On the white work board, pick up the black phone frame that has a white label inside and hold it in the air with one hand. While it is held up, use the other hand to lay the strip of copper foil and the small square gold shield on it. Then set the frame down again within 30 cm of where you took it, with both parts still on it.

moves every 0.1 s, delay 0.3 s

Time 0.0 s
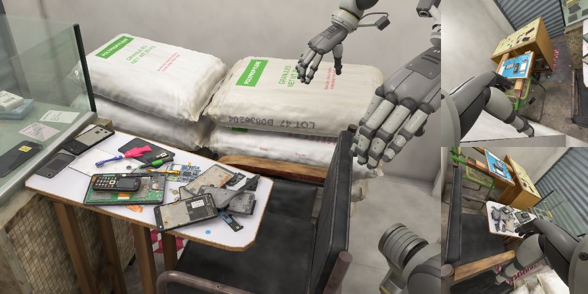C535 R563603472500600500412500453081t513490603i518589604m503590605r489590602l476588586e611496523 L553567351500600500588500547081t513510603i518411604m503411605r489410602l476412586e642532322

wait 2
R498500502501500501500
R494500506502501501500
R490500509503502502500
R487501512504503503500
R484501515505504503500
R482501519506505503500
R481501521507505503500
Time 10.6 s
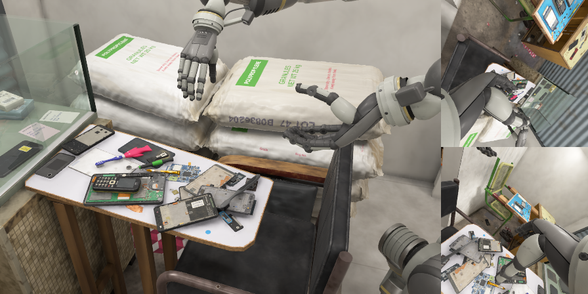C535 R494598443499600493468493406081t513490603i518589604m503590605r489590602l476588586e574555487 L530576377413491548515402510060t513497605i518425606m503425605r490424602l477422591e638593339

R500521500e498522508 L500521500e494529497
R500521500e498521508 L500521500e494529498
R500521500e498519508 L500520500e494529499
R500520500e498518508 L500519500e494529499
R500518501e498517508 L500519500e493529499
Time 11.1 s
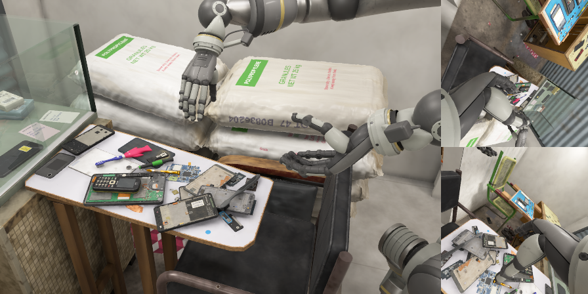C535 R494610443500600493468494406081t513490603i518589604m503590605r489590602l476588586e573567492 L530588377413491548515401509060t513497605i518425606m503425605r490424602l477422591e635609337

R500519500e498515508 L501519501e493529499
R500519500e498514508 L501519501e493529500
R501519501e498512507 L500519501e493529501
R500518500e498510507 L500518500e493528501
R500517500499500501500e498507507 L501516500500500501500e493527501
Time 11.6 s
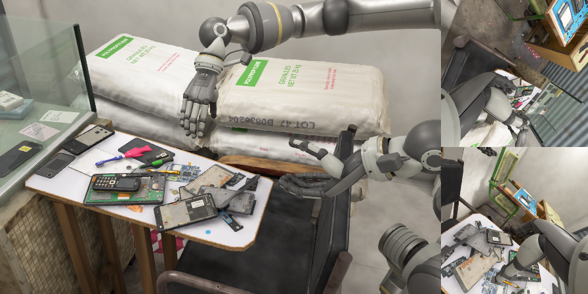C535 R494622443499600493468493406081t513490603i518589604m503590605r489590602l476588586e572576496 L530600377413491548515401509060t513497605i518425606m503425605r490424602l477422591e631625337

R500515500e498503507 L501515500e493527501
R500513500e497496506 L501513501500500501500e491526501
R500509500500500501500e495486505 L500510500499500501500e489522500
R500505500e497489503 L500506500e492514500
R501501499e500502501 L501500501500500501500e497506500
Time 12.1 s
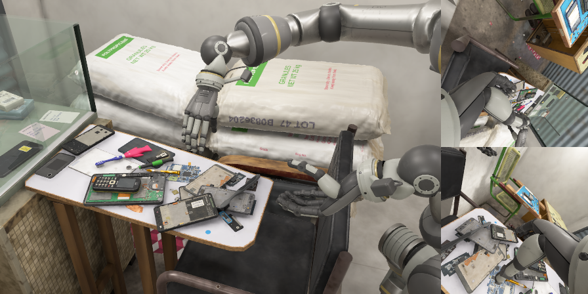C535 R494630443498600492468492406081t513490603i518589604m503590605r489590602l476588586e570578500 L530608377413491548515402509060t513497605i518425606m503425605r490424602l477422591e627641337

R501499500499500500500 L501499501
R501501501
R500502501500500500500
hold
hold
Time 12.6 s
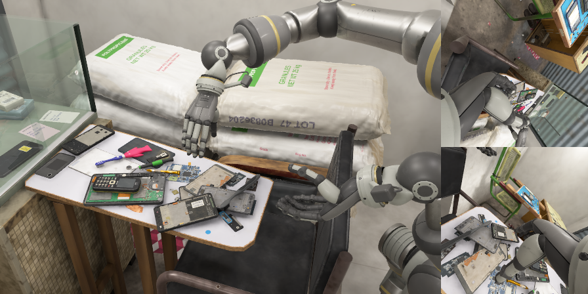C535 R494631443497600492468491406081t513490603i518589604m503590605r489590602l476588586e570577500 L531609377413490548517402510060t513497605i518425606m503425605r490424602l477422591e624644337

R499503499501498499500t500501500i500499500r500498500l500499501e499514497 Lt500499500i500502500m500503500r500504500l500503501
R497504494502496499500t500507502i500496501m500498500e495523493 Lt500496500i500506500m500507500r500507500l500507501
R496504490502495499500t500501500i500499500m500499500r500499500e491523490 L499502500t500492500i500509500m500510500r500510500l500509501
R495505489502495498500m500498500 Lt500491500i500510500m500507500r500505500l500505500
R491508483503491497500i500501500m500499500 Lt500491500i500504500m500505500r500505500l500504500
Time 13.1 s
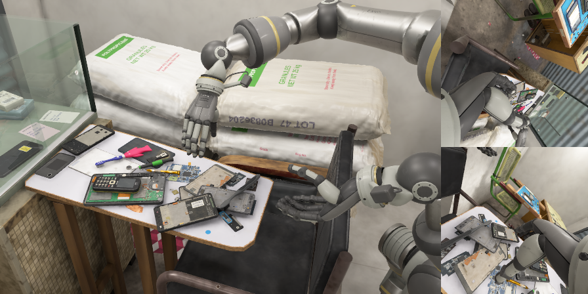C535 R494632443498600492470492405081t513491604i518588605m503590605r489589602l476587586e569582499 L531609377413490548517402510058t513496605i518426606m503426605r490426602l477424591e624644337

R488510477505487496500t500499500 Lt500498500i500504500m500504500r500504500l500504500
R486511472506485495500 Lt500497500
R485510471506485495500 Lt500497499i500504500
R485510471506485495500 Lt500488498i500506499m500503499
R486510472506485496500 Lt500499500i500499500m499500500
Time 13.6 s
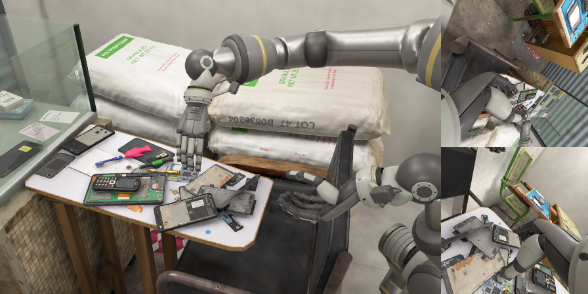C535 R489636433504600499487500401081t512491604i518588605m503588605r490588602l476587586e557598484 L530610377413490548517402510038t513487605i518436606m504437605r490436602l477434592e624644337

R486510472506485496500 Li500498500m500499500
R487510473506486496500
R489508478504488496500 Lt500502500
R493506486503492497500
R496503493502496499500
